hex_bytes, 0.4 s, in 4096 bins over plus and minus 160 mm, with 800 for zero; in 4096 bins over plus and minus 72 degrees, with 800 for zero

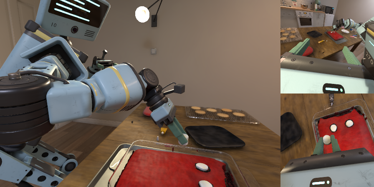R 134 218 419, 59 79 -20, -33 0 -95, 24. L -200 13 1013, 61 18 -77, -79 5 -62, 110. Camera 331, 0 19 98, 100 -1 0

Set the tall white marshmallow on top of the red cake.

68BB178397C27FF85CC7B800800800800800800000
